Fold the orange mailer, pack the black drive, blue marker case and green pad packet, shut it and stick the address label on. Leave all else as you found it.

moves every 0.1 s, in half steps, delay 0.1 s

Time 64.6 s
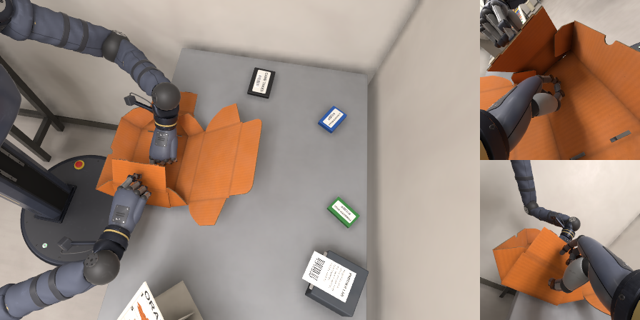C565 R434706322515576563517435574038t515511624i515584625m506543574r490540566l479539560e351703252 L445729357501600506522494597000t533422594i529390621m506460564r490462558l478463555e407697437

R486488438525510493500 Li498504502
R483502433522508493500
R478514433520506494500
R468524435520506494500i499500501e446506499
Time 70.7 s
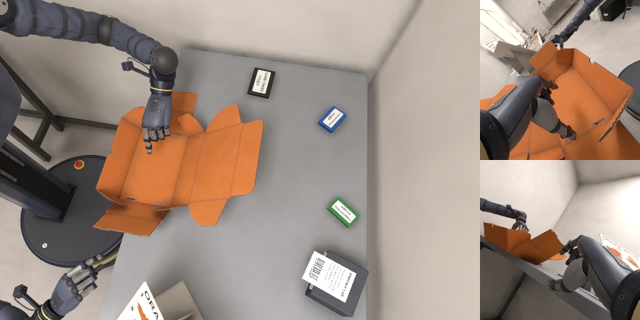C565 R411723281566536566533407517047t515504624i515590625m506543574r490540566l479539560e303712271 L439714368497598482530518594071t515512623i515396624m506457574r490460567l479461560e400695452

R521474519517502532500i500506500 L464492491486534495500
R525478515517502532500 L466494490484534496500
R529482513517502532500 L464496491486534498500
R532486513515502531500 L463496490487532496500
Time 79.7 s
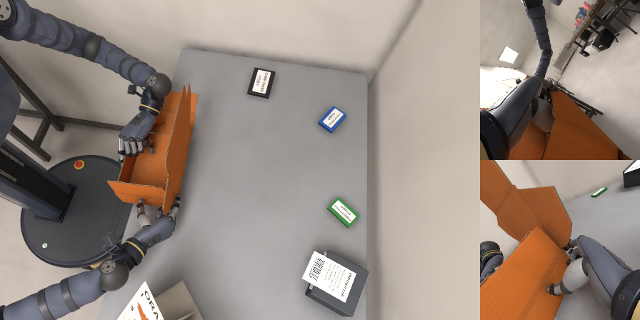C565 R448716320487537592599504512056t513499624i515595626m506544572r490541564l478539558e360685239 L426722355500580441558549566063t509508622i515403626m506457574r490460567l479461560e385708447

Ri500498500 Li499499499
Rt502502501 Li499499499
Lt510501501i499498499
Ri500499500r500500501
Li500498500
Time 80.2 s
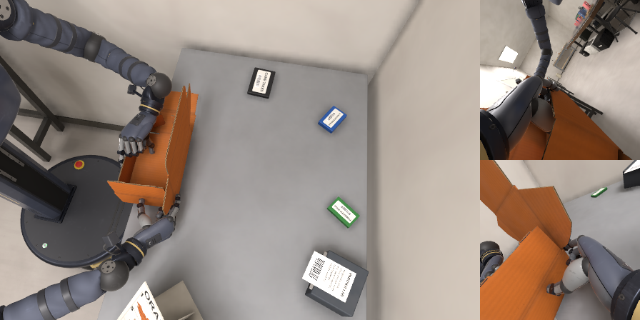C565 R448716320487537592599504512055t513499624i515595626m506544573r490541565l479539558e360685239 L426722355500581441558548566064t509508623i515400625m506457574r490460567l479461560e385708447

Li500499500
Lt510501500
Lt510501500i500501500
Lt509501500
Lt508500501
hold
Lt509501500
Li500501500
hold
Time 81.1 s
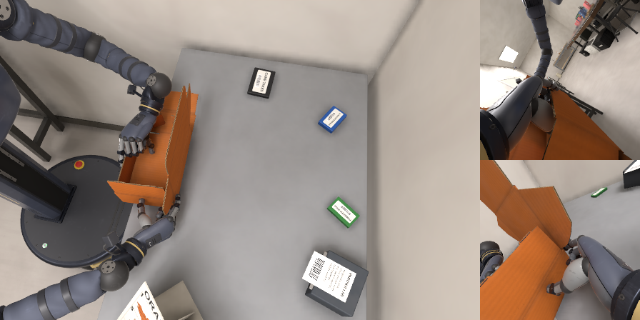C565 R448716320487537592599504512055t513499624i515595626m506544573r490541565l479539558e360685239 L426722355500581441557549566064t509508622i515401625m506457574r490460567l479461560e385708447

Lt508500501i500502501
hold
Lt509500501i499503501
hold
Li499502500
Lt510501501i500501500
Li500500499
hold
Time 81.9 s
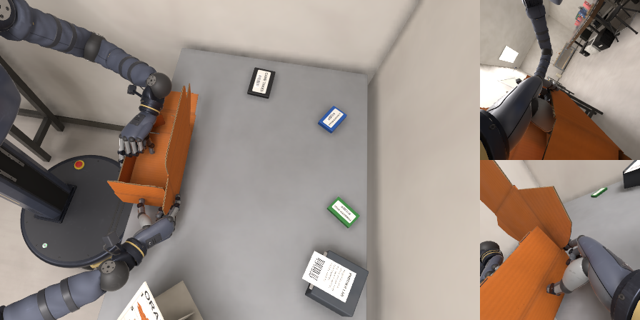C565 R448716320487537592599504512055t513499624i515595626m506544573r490541565l479539558e360685239 L426722355500581441557549566064t509508622i515401626m506457574r490460567l479461560e385708447

hold
Li499501501
Lt510501500
Li499503501
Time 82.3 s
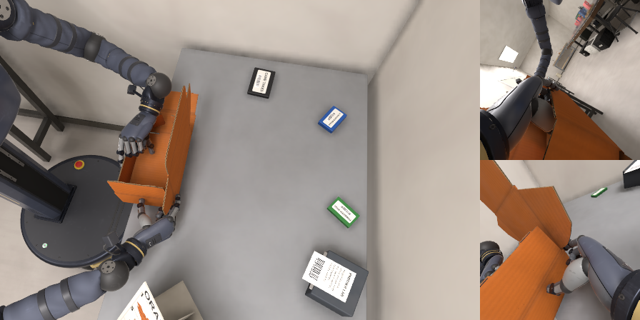C565 R448716320487537592599504512055t513499624i515595626m506544573r490541565l479539558e360685239 L426722355500581441557548566064t510508623i515401626m506457574r490460567l479461560e385708447

hold
Lt508500500i499502500
Li499501500
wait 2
Lt509500501i500501500
hold
R493504502500506500500 Lt510501501
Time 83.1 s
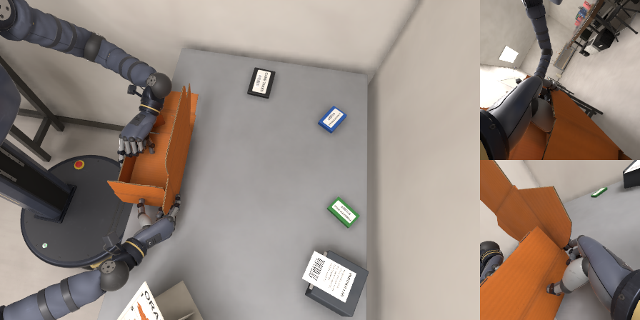C565 R448716320487537592599504512055t513499624i515595626m506544573r490541565l479539558e360685239 L426722355500581441557549566064t509508622i515401625m506457574r490460567l479461560e385708447

R486504501500508503500e484488485 Li500502500
R487500502503508514500e495476482
R496496504507508528500
R503492506508506535500 Li498504501
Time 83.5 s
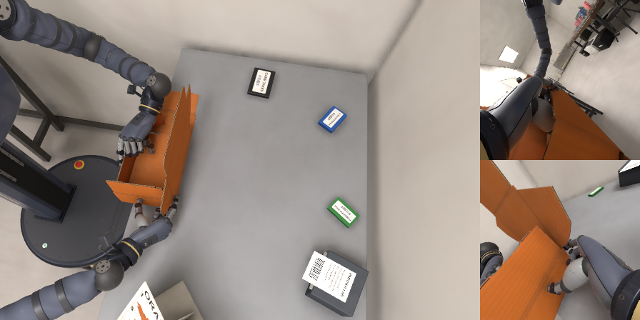C565 R446716320489535593599510508055t512500624i515597625m506544573r490541565l479539558e359681236 L426722355500581441558548566063t510508623i516401625m506457574r490460567l479461560e385708447

R506490505510506536500 Li498505501
R506490505511506538500 Lt509501500
R506490505511506538500
R505492513507514531500
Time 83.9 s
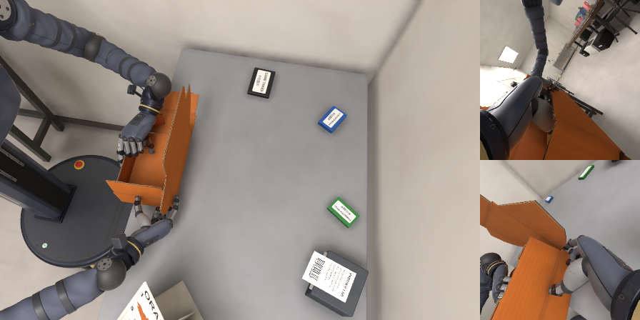C565 R447713320484525596593535507057t509498624i515598625m506544573r490541565l479539558e363676235 L426722355500581441558548566063t510508622i516402626m506457574r490460567l479461560e385708447

R502496518504526520500 Lt508500500i499505501
R498502523501526501500
R494506524501518484500 Li499505501
R492512523498508473500 Li499505501
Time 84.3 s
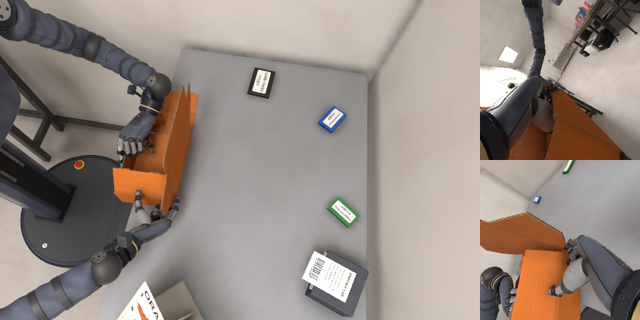C565 R447712322496521598591542494059t513497624i515597625m506544573r490541565l479539558e363672233 L426722355500581441558548566064t510509622i515403626m506457574r490460567l479461560e385708447

R494518516495502468500 Lt509500501
R495520512494498465500
R496522507494494465500
R496518504496496475500
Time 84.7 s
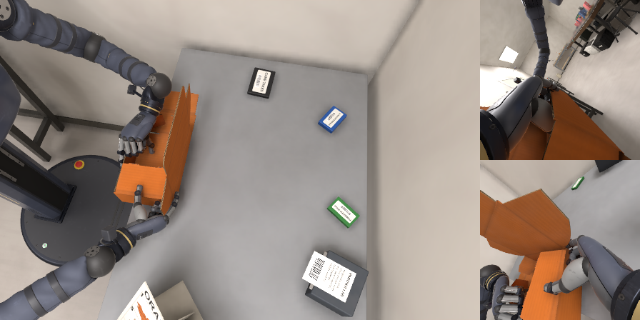C565 R447714324502524597598519493056t521499625i515598625m506544573r490541565l479539558e356685237 L426722355500580441557549566063t509508622i515403626m506457574r490460567l479461560e385708447

R497514503
hold
hold
hold
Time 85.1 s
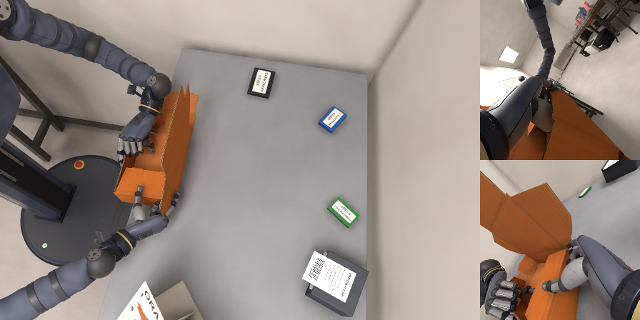C565 R446715324503524597599511494055t524500625i515597625m506544573r490541565l479539558e354688239 L426722355500580440558549566063t510508622i515403626m506457574r490460567l479461560e385708447

hold
hold
Li500504501
Lt510500501
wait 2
Li499503500
Li499502500
hold
Li499502500
Lt509501500
hold
Lt508501500
hold
Li499503501
hold
Lt509500501i499504501
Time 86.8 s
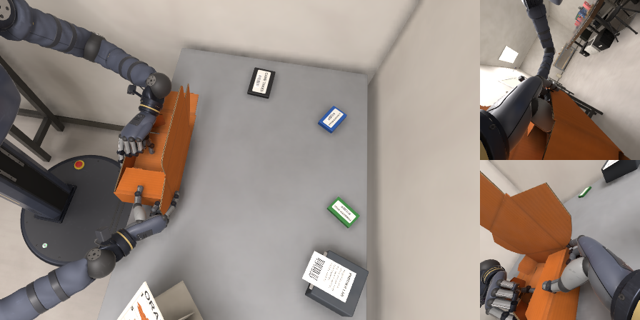C565 R446715324503525597599511494055t524500625i515597625m506544573r490541565l479539558e354688238 L426722355500580441557549566063t509508622i515403626m506457574r490460567l479461560e385708447

hold
Li500503500
hold
L500514497497502506500
L503514497499510507500
L506514500498518509500t509501500i499503501
L508514500496520507500i499503501
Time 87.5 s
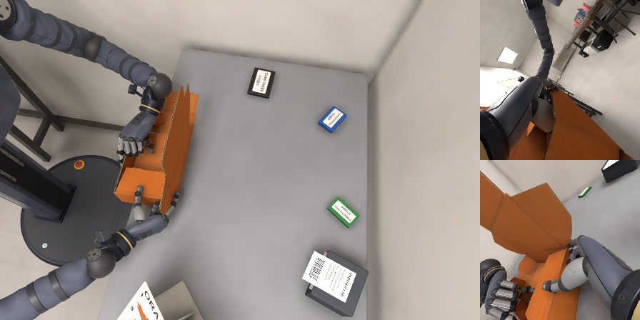C565 R446715324503525597599511494055t524500625i515597625m506544573r490541565l479539558e354688238 L426722355496581441561549562061t512507623i516404626m506457574r490460567l479461560e388707445

L508510500495522509500
L506492503495524512500t505502500i499502500
L502476504493520513500t504503500
L501470501490510510500t501503500i500499500
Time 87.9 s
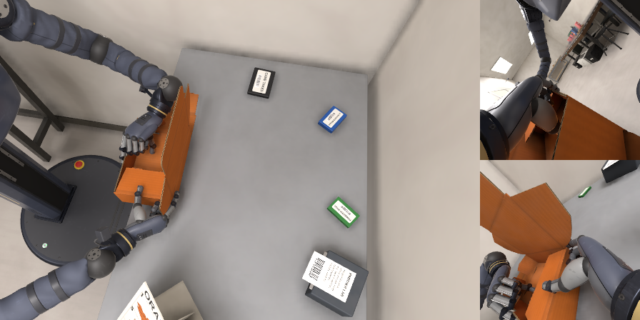C565 R447715324503524597599511494055t524500625i515597625m506544573r490541565l479539558e354688238 L427721356484580442567552553061t518507623i515406626m506457574r490460567l479461560e394706441

L501476501493496505500t497504501
L501488496497480500500i500499500
L504496493498470496500i500499500
L505498491500466494500t499501500i500492498
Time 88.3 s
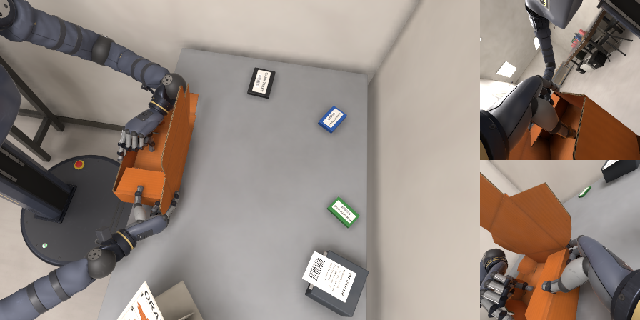C565 R447715324503525597599511494055t524500625i515596625m506544573r490541565l479539558e354688238 L427716355487577438562555555066t516512623i515405626m506457574r490460567l479461560e390707444

L505498491500466494500i500491498
L505502491500466497500i500493498
L507506490500464497500i500497499
L507510490501464496500
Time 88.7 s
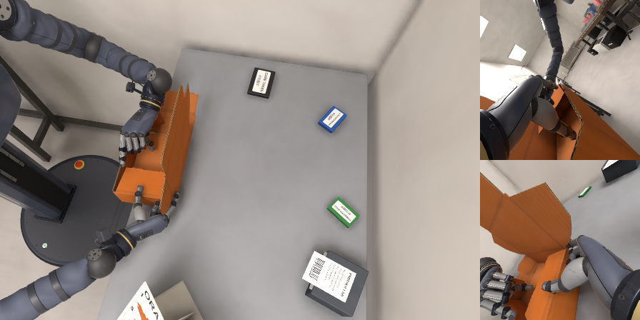C565 R447715324503524597599511494055t524500625i515596625m506544573r490541565l479539558e354688238 L429716353506577437548553570071t515512623i515396624m506457574r490460567l479461560e381709448

L508512491503468497500
L505522494506480497500
R497508503499500501500 L501530496508492497500
R500504503502502513500 L500534494513500498500
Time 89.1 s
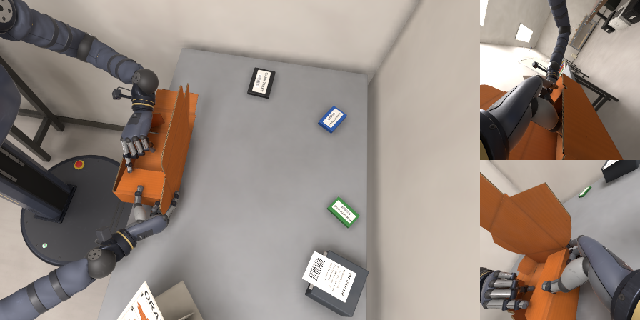C565 R447715324503524597599512494055t524500625i515596625m506544573r490541565l479539558e354687238 L431720352519579442535550580071t515512623i515396624m506457574r490460567l479461560e376711449

R503498503504504523500 L498530496514504497500
R506496500505506527500 L500526497i501499500
R510496495504504528500e535442480
R511494485501498528500t499497500i499500500m500500502r500500501l500500501e531446485 Lt502501500i502499500
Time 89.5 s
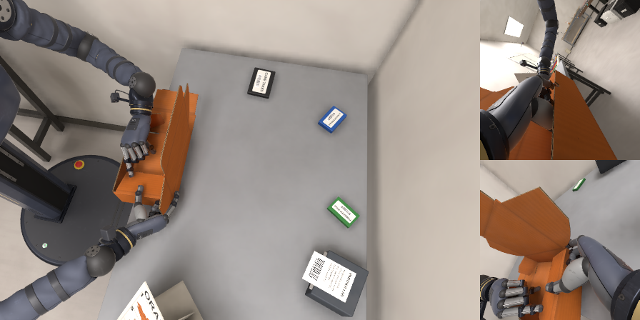C565 R447714325502522597596528492054t516501625i515596625m506544573r490541565l479539558e361677234 L431723352521583448536542583070t513511623i514394623m506457574r490460567l479461560e378710449

R512494470501496525500
R504498449m500500501 Lt503503499i502500500
R496500436499498504500 Lt504504499i503501501
R493500439496496496500
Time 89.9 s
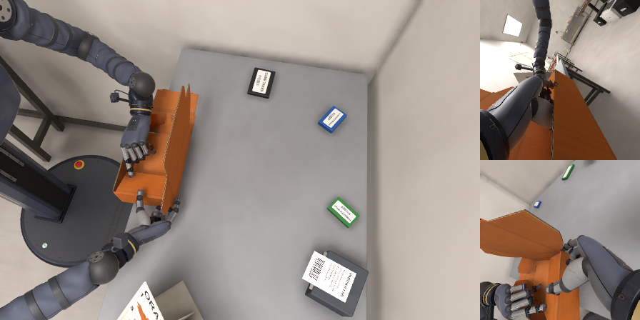C565 R448712317497522598591541493057t515498625i514596625m506544575r490541566l479539559e359673232 L431723352522583449536542583069t513510624i514394623m506457574r490460567l479461560e378710449

R495500455495494487500i501500500 Lt505504499
R495502476492490479500
R494500489488486472500 Lt505504498
R490498496487484469500 Lt505505498
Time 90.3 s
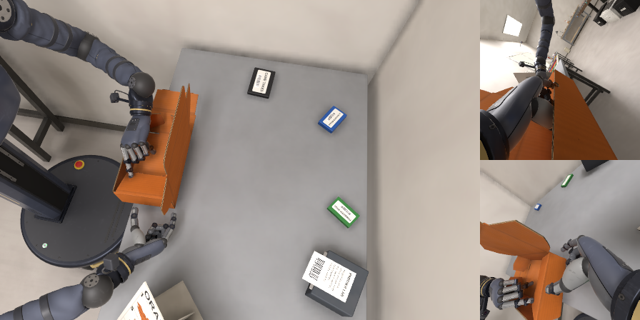C565 R446712308495527596595530497057t515498625i515596625m506544574r490541566l479539559e354675231 L431723351522583449536542583070t514511623i515394624m506457574r490460567l479461560e378710449

R485498502489482471500 Lt506505498
R482498505489482471500 Lt505506499
R482498505489482471500 Lt501505498
R479498505489482471500 Lt503506498
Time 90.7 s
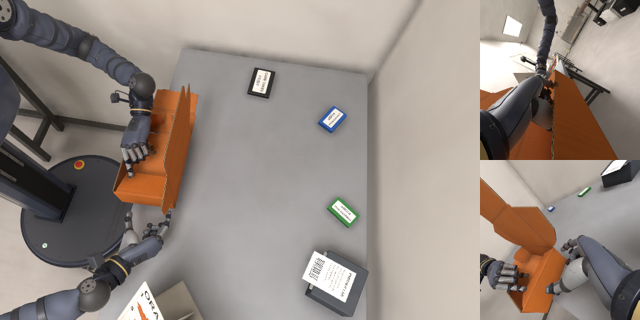C565 R441712308490538592599507508057t515498625i515596625m506544574r490541566l479539559e350679232 L431723351522583449536542583070t514511623i515394624m506457574r490460567l479461560e378710449

R479496508490482472500e489506500 Lt507506498
R482494508490482472500
R483494509489480471500 Lt508507498
R483496509489480471500
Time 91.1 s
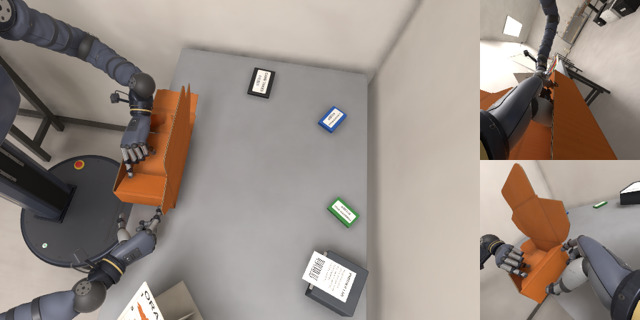C565 R436711310487547587597486522057t515498625i515596625m506544574r490541566l479539559e348681232 L431723351522583449537542583070t514511623i516394624m506457574r490460567l479461560e378710449

R485494510489480474500
R488492510489482474500
R492492512490482472500 Lt507507497
R493492513489480471500 Lt506507497
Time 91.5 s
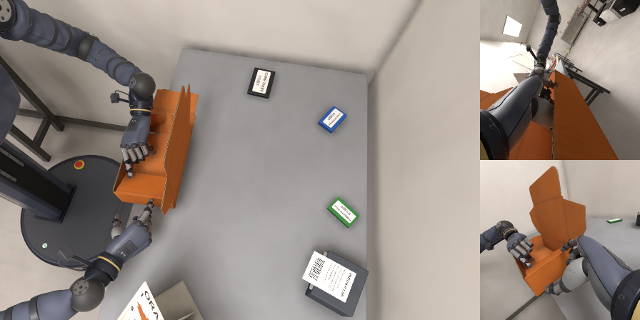C565 R432709312486558580586467539057t515498625i515596625m506544574r490541566l479539559e347683233 L431723351522583449537542583070t514511623i516394624m506457574r490460567l479461560e378710449

R496490513489480471500
R498490511489482471500 Lt507508497
R502488510489482471500 Lt506508497i501500500
R505488513488482472500e519498504 Lt505508497
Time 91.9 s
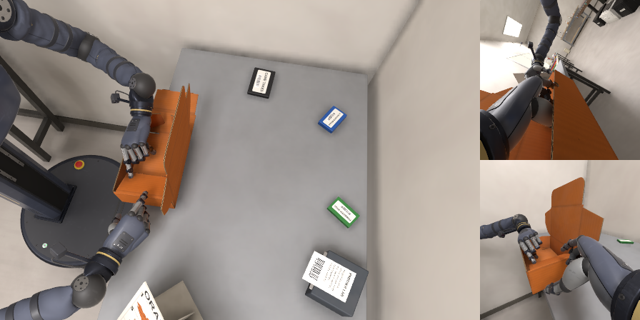C565 R431708314489567574572454552057t515498625i515596625m506544574r490541566l479539559e349684235 L431723351522583448537542583070t514511623i516395624m506457574r490460567l479461560e378710449

R508488512489482474500e521498503 Lt504508497
R508488512489482474500
R510488512489482471500 Lt504508497i501500500
R512488514489482471500 Lt504507497
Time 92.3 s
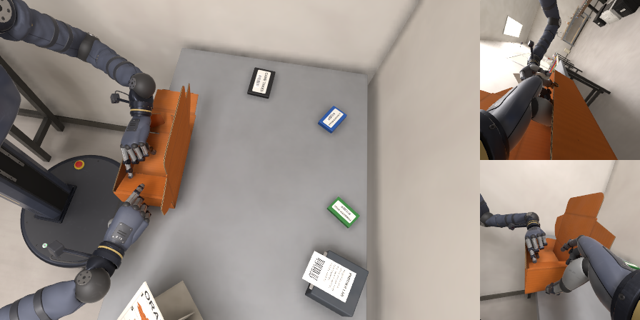C565 R433705316496575566550444566057t515498625i515596625m506544574r490541566l479539559e353685236 L431723351521583448537542583071t514511623i515395624m506457574r490460567l479461560e378710449

R512488514488482472500 Lt504506497
R510488515488482472500 Lt504505497
R509488517489482471500
R506488517489482471500 Lt504507498i500501500
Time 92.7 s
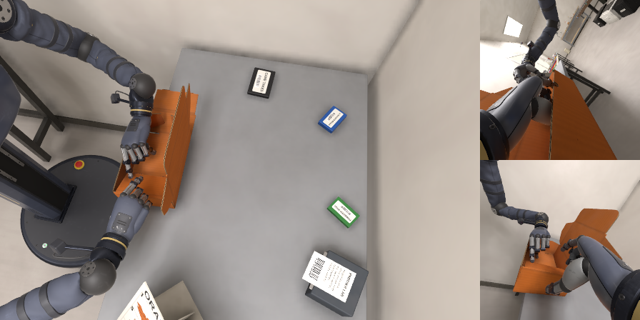C565 R435702319504580560530442576057t515498625i515596625m506544574r490541566l479539559e358685238 L431723351521583448537542583070t513510622i515394623m506457574r490460567l479461560e378710449

R503490514491482475500 Li500502500
R503496508497490486500 Li500503501
Li501504502
R503502500500500500500 Li501506502
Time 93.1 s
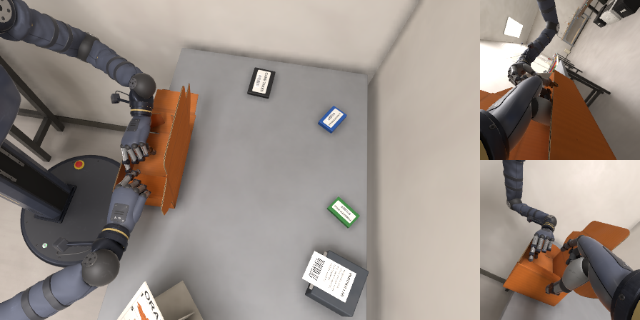C565 R435701321510582557514442581057t515498625i515596625m506544574r490541566l479539559e361685240 L431723351521583448537543583070t513511622i515394623m506457574r490460567l479461560e378710449

Li501507502
Li501507502
Rt500499500i500502500m500500504r500499501 Li501506502
Rt500496500i502505500m499503521r500497512l501498505 Lt505505498i501507502
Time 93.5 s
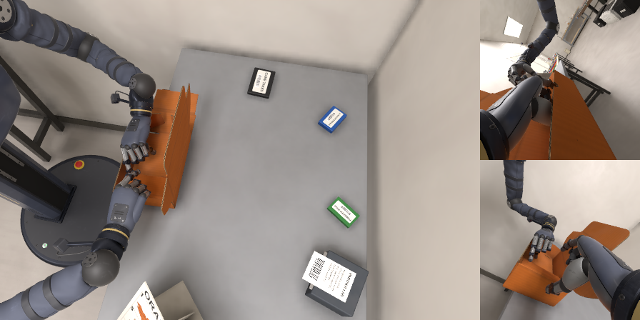C565 R435701321510582557514443581058t515497625i515596625m506544575r490541566l479539559e361685239 L431723351521583448537543583069t513511622i515398624m506457574r490460567l479461560e378710449

Rt500493499i504506500m498524542r499508537l501500526 L503516503
Rt500492498i505507499m498548543r495540553l497523546 Li501506501
Rm499557527r498565540l491557539 Lt505506498i501505501
Rr499557516l492559517
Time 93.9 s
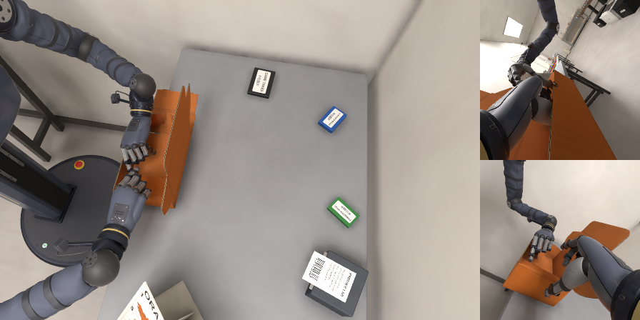C565 R435701321510582557514443581086t515490623i520605625m504577622r488561616l478549600e361685239 L431723351521583448537543583067t513511622i515402626m506457574r490460567l479461560e378710449

Rm500519500r501524501l496539497
Rr500510498l500516494
Rl501507496 Li501504501
Rt500504501i500499500m500498500r500501499l501499501
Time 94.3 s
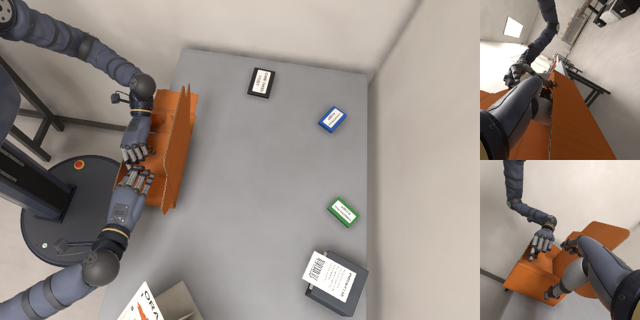C565 R435701321510582557514443581096t515488623i521606624m504606625r487605622l472602604e361685239 L431723351521583448537543583066t513511622i516403626m506457574r490460567l479461560e378710449

R503510506496500502500t500516502i500490501m500489500r500490500l500491504
R505524510489500503500t500517501i500487501m500487500r500488500l500490504
R505530513486500503500t500514500i500486500m500488500r500489500l500493503e514490499 Lt505505498
R505532513485500502500t500511500i500488500m500488500r500489500l500490502
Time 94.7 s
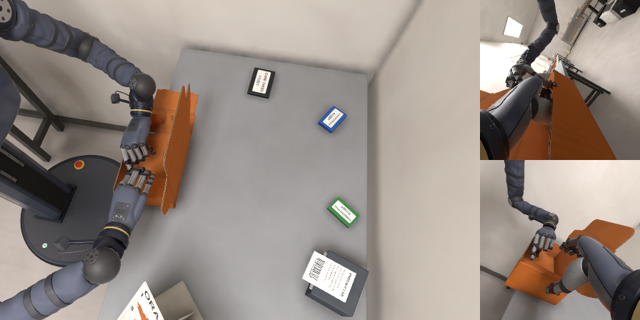C565 R435704322509585552515447584076t515503624i521594625m504595625r487595622l472592608e363684240 L431723351521583448537543583066t513511622i516404626m506457574r490460567l479461560e378710449

R505532513483500503500t500514500i500488500m500488500r500488500l500485501
R505530513485500505500t500508500i500487500m500488500r500488500 Lt505506498
R503528511485500502500t500505500i500494500m500489500r500489500l500496500
R503524511485500502500t500502500i500495500m500495500r500495500l500499500
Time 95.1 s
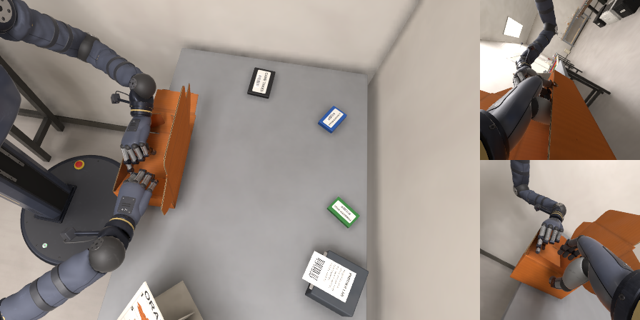C565 R436711324507591542516457589048t515516624i521578625m504580625r488580622l472578609e366684241 L431723351521583448537543583066t513511622i516404626m506457574r490460567l479461560e378710449

R503522508486500503500t500502500i500497500m500496500r500496500 Li500502501
R505522507486500503500t500499500i500499500m500499500
R503522508485500502500t501507499i500496499m500497499 Li500502500
R503522508485500502500t501500500i501500500m499500500 Li500500499
